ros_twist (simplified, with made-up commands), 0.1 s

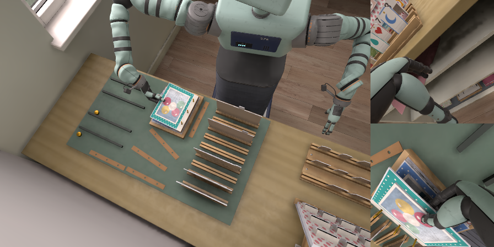R 397 -336 843, 19 97 -15, -2 -15 -99, 2, tips 12 32 105, 17 47 105, 3 47 105. L 287 383 721, -1 0 -100, -100 0 1, 81, tips 13 10 103, 18 -89 104, 3 -90 105. Base. Camera 839 -5 1832, -34 -19 -92, -26 96 -10

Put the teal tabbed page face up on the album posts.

right_twist: {linear: {x: -0.004, y: 0.002, z: -0.005}, angular: {x: -0.57, y: 0.16, z: 0.04}}
right_gripper: {position: 0.005}
right_thumb: {thumb_x: 0.000, thumb_y: 0.000, thumb_z: 0.000}
right_index: {index_x: 0.000, index_y: 0.012, index_z: 0.001}
right_middle: {middle_x: 0.000, middle_y: 0.011, middle_z: 0.001}
left_twist: {linear: {x: 0.000, y: 0.000, z: 0.000}, angular: {x: 0.00, y: 0.00, z: 0.00}}
left_gripper: {position: 0.081}
left_thumb: {thumb_x: 0.000, thumb_y: 0.000, thumb_z: 0.000}
left_index: {index_x: 0.000, index_y: 0.000, index_z: 0.000}
left_middle: {middle_x: 0.000, middle_y: 0.000, middle_z: 0.000}
cmd_vel: {linear: {x: 0.000, y: 0.000}, angular: {z: 0.00}}
